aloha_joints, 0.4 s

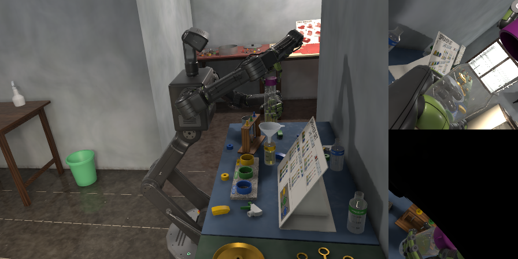R joints 115 -7 -93 47 150 -114 -102, 395 70 1170, 0 0 -100, -98 18 0, 47, tips 15 16 124, 24 77 126, 6 78 125, -10 43 56, -22 42 51. L joints 29 39 -33 105 129 -58 18, 372 40 1031, -65 -76 0, -76 65 -2, 25, tips 14 -14 123, 23 -60 127, 6 -47 124, -12 -57 120, -27 -74 109. Torso joints 403. Base. Camera 392 -1496 1642, -23 88 -41, 97 20 -11
[0.507, 0.683, -0.572, 1.831, 2.254, -1.019, 0.314, 0.26, 0.014, -0.014, 0.123, 0.023, -0.060, 0.127, 0.006, -0.047, 0.124, -0.012, -0.057, 0.120, -0.027, -0.074, 0.109, 2.015, -0.124, -1.625, 0.815, 2.620, -1.997, -1.778, 0.49, 0.015, 0.016, 0.124, 0.024, 0.077, 0.126, 0.006, 0.078, 0.125, -0.010, 0.043, 0.056, -0.022, 0.042, 0.051, 0.403, 0.000, 0.000, 0.000]

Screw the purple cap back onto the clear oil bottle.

[0.520, 0.701, -0.579, 1.837, 2.241, -1.024, 0.330, 0.10, 0.019, -0.054, 0.114, 0.019, -0.030, 0.114, 0.005, -0.040, 0.120, -0.012, -0.055, 0.119, -0.027, -0.073, 0.109, 2.004, -0.125, -1.603, 0.817, 2.598, -1.970, -1.669, 0.34, 0.019, 0.056, 0.111, 0.021, 0.056, 0.121, 0.006, 0.057, 0.119, -0.010, 0.042, 0.056, -0.021, 0.042, 0.051, 0.403, 0.000, 0.000, 0.000]
